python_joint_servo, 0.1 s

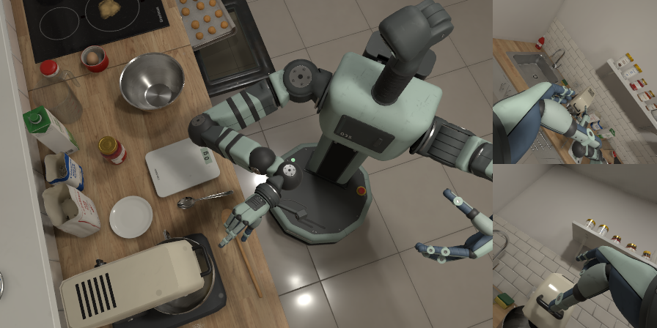R joints 73 43 126 131 24 102 -82, 547 -177 1287, 84 -16 -52, 45 -33 83, 60, tips 12 -10 103, 13 89 104, 6 36 62, -8 33 56. L joints 148 50 102 82 68 -39 38, 408 132 1572, 0 -100 -7, -90 -3 42, 81, tips 13 10 103, 18 -89 104, 3 -89 105, -11 -90 102. Torso joints 811. Camera 658 -88 2235, -29 -14 -95, -44 90 0
right.servo_j([1.274, 0.745, 2.199, 2.286, 0.411, 1.779, -1.432])
right.gripper.move(0.060)
right.move_thumb(0.012, -0.010, 0.103)
right.move_index(0.013, 0.089, 0.104)
right.move_middle(0.006, 0.036, 0.062)
right.move_ring(-0.008, 0.033, 0.056)
left.servo_j([2.588, 0.867, 1.782, 1.436, 1.185, -0.674, 0.657])
left.gripper.move(0.081)
left.move_thumb(0.013, 0.010, 0.103)
left.move_index(0.018, -0.089, 0.104)
left.move_middle(0.003, -0.089, 0.105)
left.move_ring(-0.011, -0.090, 0.102)
torso.move(0.811)

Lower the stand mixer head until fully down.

right.servo_j([1.274, 0.746, 2.197, 2.285, 0.413, 1.778, -1.427])
right.move_thumb(0.012, -0.010, 0.104)
right.move_index(0.013, 0.088, 0.104)
